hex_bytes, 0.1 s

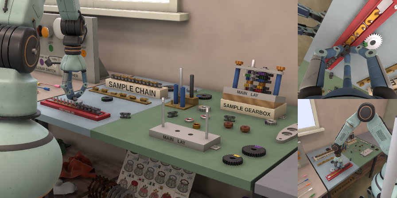R -280 421 1521, -4 100 -6, 50 7 86, 16, tips 0 -19 146, 12 9 145, -11 6 145. Base. Camera 480, 0 28 96, 100 1 0

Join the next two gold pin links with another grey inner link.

7FF8058428037FC7D5FED800800800800800800800800800800800800
